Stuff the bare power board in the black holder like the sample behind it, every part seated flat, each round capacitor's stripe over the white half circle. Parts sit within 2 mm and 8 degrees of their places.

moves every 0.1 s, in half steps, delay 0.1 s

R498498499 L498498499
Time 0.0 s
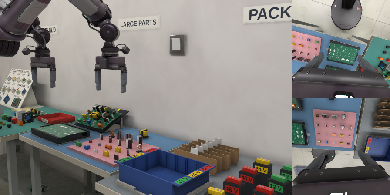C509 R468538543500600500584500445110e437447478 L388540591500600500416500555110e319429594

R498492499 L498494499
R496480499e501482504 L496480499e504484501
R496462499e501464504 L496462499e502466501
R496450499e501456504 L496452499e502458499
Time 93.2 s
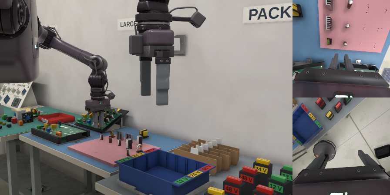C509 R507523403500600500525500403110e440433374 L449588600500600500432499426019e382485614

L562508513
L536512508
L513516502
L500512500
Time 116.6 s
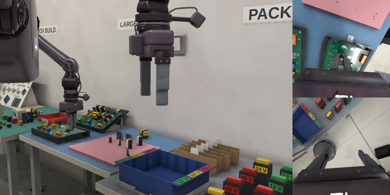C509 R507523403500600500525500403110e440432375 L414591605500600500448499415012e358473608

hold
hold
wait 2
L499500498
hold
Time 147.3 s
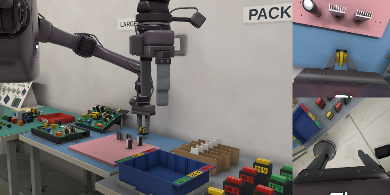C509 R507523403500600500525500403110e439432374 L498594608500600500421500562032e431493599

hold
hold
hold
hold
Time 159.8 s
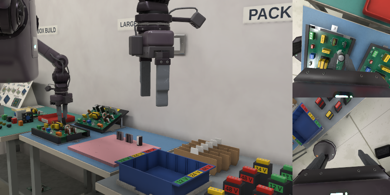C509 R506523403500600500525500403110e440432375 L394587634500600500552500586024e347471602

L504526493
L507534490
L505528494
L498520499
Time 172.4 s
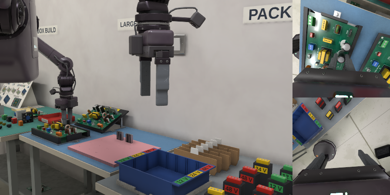C509 R506523403500600500525500403110e440432375 L402591626499600501552500586024e351472605

hold
L508502491
L506506492
L506510492
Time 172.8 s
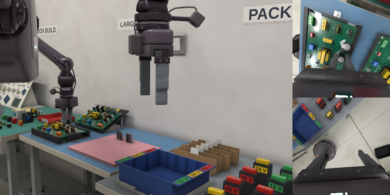C509 R506523403500600500525500403110e440432375 L402591626499600501552500586024e352472605

hold
hold
hold
L505506494
L503502495
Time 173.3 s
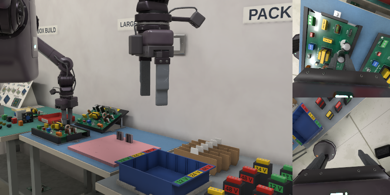C509 R506523403500600500525500403110e440432375 L402591626499600501552500586024e352472605

L506500492
L507500490
hold
L507502490
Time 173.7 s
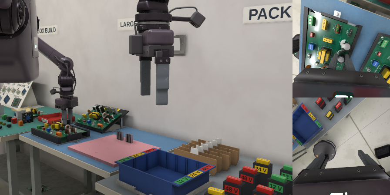C509 R506523403500600500525500403110e440432375 L403591626499600501552500586024e352472605

L506506492
L506510492e501508502
hold
L504510493
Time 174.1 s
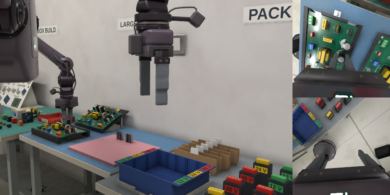C509 R506523403500600500525500403110e440432375 L403591626499600501552500586024e351472605

hold
hold
L504506493
L503502495
L504500493
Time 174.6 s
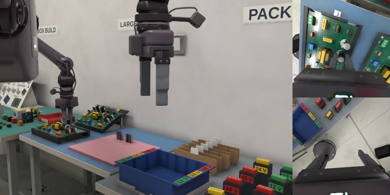C509 R506523403500600500525500403110e440432375 L403591626499600501551500586024e351473605

L506500492
hold
L505502490
L506506492
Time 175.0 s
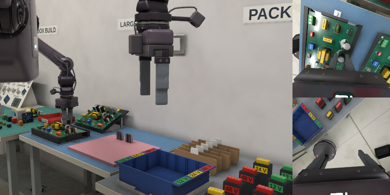C509 R506523403500600500525500403110e440432375 L403591626499600501551500586024e351473605

L504510493
hold
hold
hold
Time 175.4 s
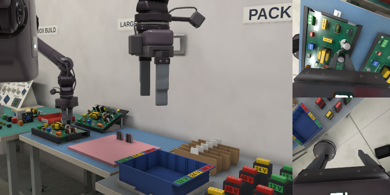C509 R506523403500600500525500403110e440432375 L403591626499600501552500586024e351472605

hold
L504506493
L503502495
L504500493
L505500490
hold
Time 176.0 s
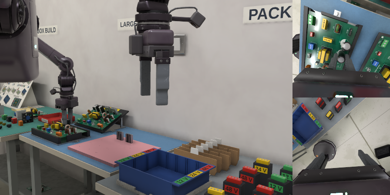C509 R506523403500600500525500403110e440432375 L403591626499600501552500586024e351472605

L505502490
L504506493
L504510493
hold
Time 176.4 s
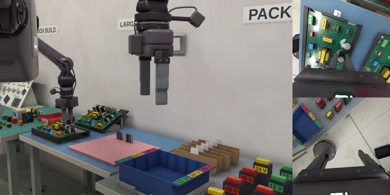C509 R506523403500600500525500403110e440432375 L403591626499600501552500586024e351472605

hold
hold
L502506493
L502502493
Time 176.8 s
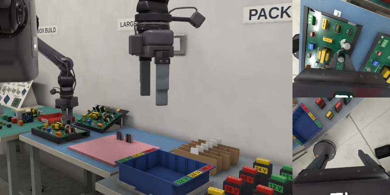C509 R506523403500600500525500403110e440432375 L403591626499600501552499586024e351472605

L504500493
L505500490
hold
L505502490
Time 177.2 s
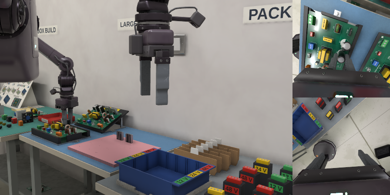C509 R506523403500600500525500403110e440432375 L403591626499600501551500586024e351472605

L504506493497502497500
L504510493
hold
hold
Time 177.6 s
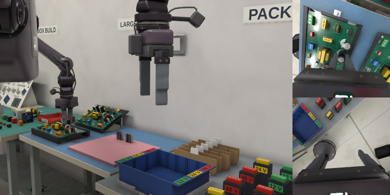C509 R506523403500600500525500403110e440432375 L403591626500600501552499586024e351472605

hold
L502506493
L503502495
L502500493
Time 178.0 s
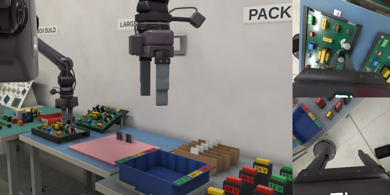C509 R506523403500600500525500403110e440432375 L403591626500600501552499586024e351472605

L505500490
hold
L505502490
L504506493
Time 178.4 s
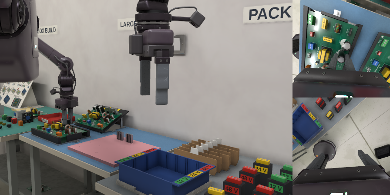C509 R506523403500600500525500403110e440432375 L403591626499600501552499586024e351472605

L504510493
hold
hold
hold
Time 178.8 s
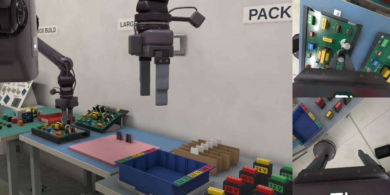C509 R506523403500600500525500403110e440432375 L403591626500600501552499586024e351472605

L502506493
L503502495
L502500493
L504500491
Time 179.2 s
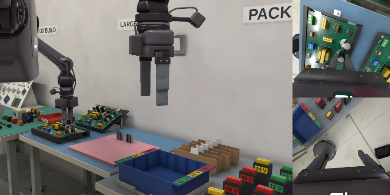C509 R506523403500600500525500403110e440432375 L403591626500600501552500585024e351472605

hold
L505502490
L504506491
L504510493
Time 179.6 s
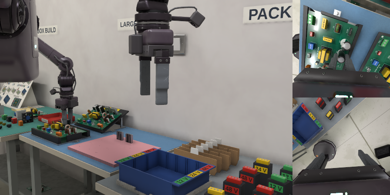C509 R506523403500600500525500403110e440432375 L403591626499600501552499586024e351472605

hold
hold
hold
L502506493
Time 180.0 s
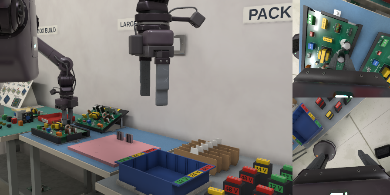C509 R506523403500600500525500403110e440432375 L403591626500600501552499586024e351472605

L500502494
L502500493
L504500491
L505500490
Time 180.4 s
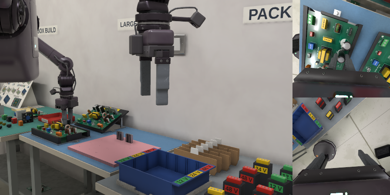C509 R506523403500600500525500403110e440432375 L403591626500600501552500585024e351472605

L505502490
L504506491
L504510493
hold
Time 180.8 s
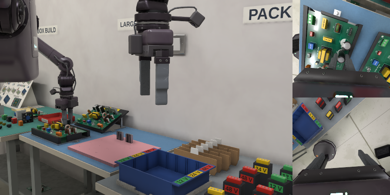C509 R506523403500600500525500403110e440432375 L403591626500600501552499586024e351472605

L502510493
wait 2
L500508494498500499490
L501508496
L501512496
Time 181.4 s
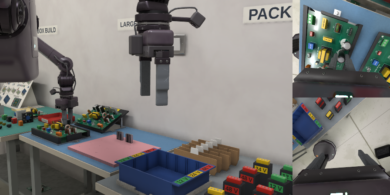C509 R506523403500600500525500403110e440432375 L403591626500600501552499586024e351472605

L501516496
L501522496
L501526496
hold
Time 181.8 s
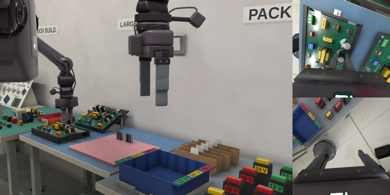C509 R506523402500600500525500403110e440432375 L403591626500600501552499586023e352472605

hold
hold
hold
hold
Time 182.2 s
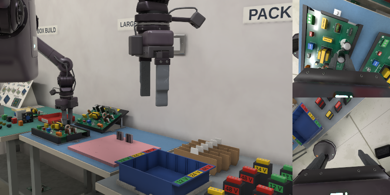C509 R506523402500600500525500403110e440432375 L403591626500600501551499586023e352472605

L501528496
L499530496
hold
L501526496
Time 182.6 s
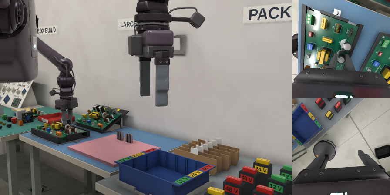C509 R506523402500600500525500403110e440432375 L403592626500600501551499586024e352472606

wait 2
L501512496
L499502496498502501510
L499500496498502501509
hold
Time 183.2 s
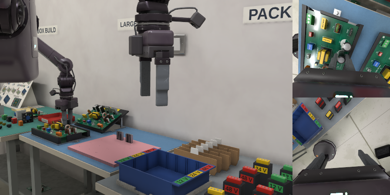C509 R506523403500600500525500403110e440432375 L403592626500600500552500585023e352472605

hold
L499496496e498506499
L499482498
L500466500
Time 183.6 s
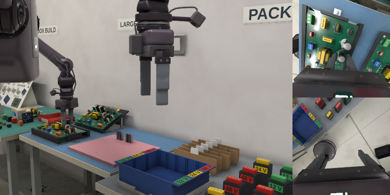C509 R506523403500600500525500403110e440432374 L403592625500600500552500585032e351472605

L508456493
L525456484500502500494
L548470473500504500500
L572490462500506500500
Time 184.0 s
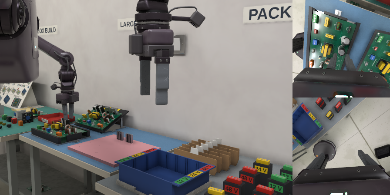C509 R506523403500600500525500403110e440433375 L406583624500600500553500585026e348471603

L592500452500508500500
L601500448500508500500
L605498444500508500500
L604500443500508500500
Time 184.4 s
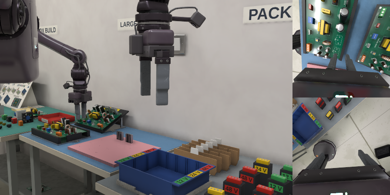C509 R507523403500600500525500403110e440433375 L425582615500600500557500582026e361475610

L605500444500508500500
L605498444500510500500
L605498444499510498500e614514504
L601502446499508498500e613514494
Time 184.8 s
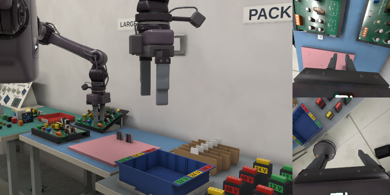C509 R506523403500600500525500403110e440433374 L449582603500600500563500578026e384481615

L588514453500506500500e600520487
L566530462500506500500e585520484
L541530478e556514486
L521524488e532516489
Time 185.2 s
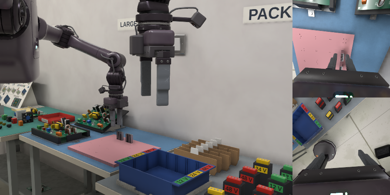C509 R507523403500600500525500403110e439433374 L469585593499600500567501574026e405484613

L505514494e515512494
Le508502498
L499500502
hold
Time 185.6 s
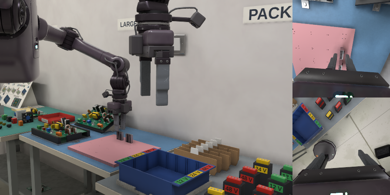C509 R506523403500600500525500403110e439433374 L472589591500600500567500574026e409486612

L496502501500502500500
L496516501
L497528503
L497526503
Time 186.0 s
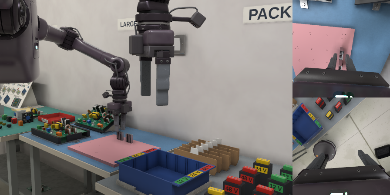C509 R507523403500600500525500403110e439433374 L472591591500600500568500574026e409487611

L498518501500500500481
hold
L499502498
hold
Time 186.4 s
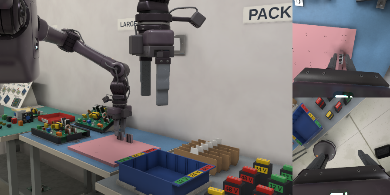C509 R507523403500600500525500403110e439433374 L472595592500600500568500574026e410488611

hold
hold
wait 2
L498496501500500500496
L498482501
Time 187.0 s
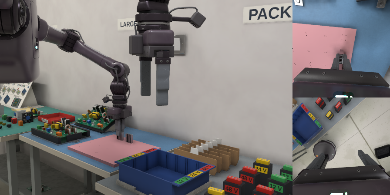C509 R507523403500600500525500403110e439433374 L472595591500600500568500574011e410488611

L496466501500502500500
L488454503500514500500
L479454508500526500500
L468470513500544500500
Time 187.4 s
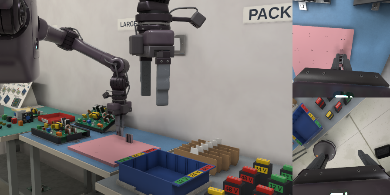C509 R507523403500600500525500403110e439433374 L471589592500600500571500571011e408486612

L458490519500560500500
L451498525500570500500
L447500526500576500500
L447500524500578500500
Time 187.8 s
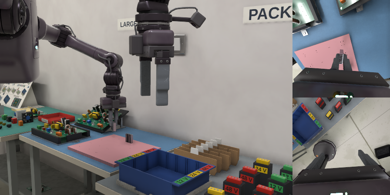C509 R506523403500600500525500403110e439433374 L463585596500600500594500535011e399483614

L448500523500578500500
L448498523500578500500
L447498526500578500500
L447500526500578500500
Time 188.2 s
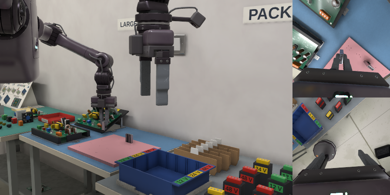C509 R506523403500600500525500403110e440433374 L451585601500600500597500476011e387481615

L448500523500578500500
L448498523499578498500
L448498523499578498500
L447498524500578500500
